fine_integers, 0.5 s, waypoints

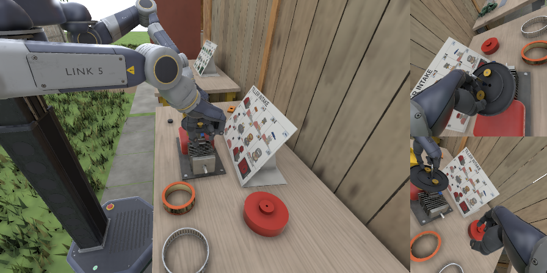R 465 -292 324, 0 1 -100, 91 42 0, 22, tips 15 21 124, 15 72 126, 6 44 74, -10 40 66, -21 39 59. L 505 46 221, 0 0 -100, -66 75 0, 11, tips 15 -29 124, 15 -66 125, 6 -44 74, -10 -40 66, -21 -39 59. Base. Camera 380 -688 606, 18 81 -56, 98 -21 1
46450,-29150,32376,-16864,-26460,-90,2167,1478,2110,12417,1508,7204,12553,616,4351,7427,-995,4036,6602,-2145,3904,5947,50474,4574,22053,10996,-29416,-26,1089,1542,-2897,12390,1516,-6620,12498,646,-4353,7393,-964,-4011,6598,-2129,-3910,5935,0,0,0

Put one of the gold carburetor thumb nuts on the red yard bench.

46453,-29136,32377,-16863,-26463,-83,2161,1454,2173,12456,1483,7216,12553,611,4356,7442,-999,4048,6615,-2106,3904,6009,50479,4511,22106,16995,-26390,-91,0,1602,-3925,12094,1669,-5482,12237,653,-4353,6785,-959,-4006,6068,-2020,-4010,5499,-8,1,0
